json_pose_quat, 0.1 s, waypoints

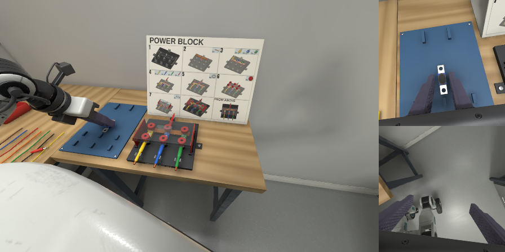R 331 -328 186, 0 0 -100, -36 -93 0, 128. L 320 467 31, 46 14 -88, 28 -96 0, 32. Base. Camera 143 34 364, 63 30 -71, 43 -90 0
{"right": {"position": [0.331, -0.328, 0.186], "rotation": [0.000, -0.983, 0.185, 0.000], "gripper": 0.128}, "left": {"position": [0.320, 0.467, 0.031], "rotation": [0.035, -0.959, -0.140, -0.245], "gripper": 0.032}, "base": [0.000, 0.000, 0.000]}

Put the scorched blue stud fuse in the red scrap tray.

{"right": {"position": [0.331, -0.328, 0.185]}, "left": {"position": [0.320, 0.467, 0.024]}, "base": [0.000, 0.000, -0.001]}
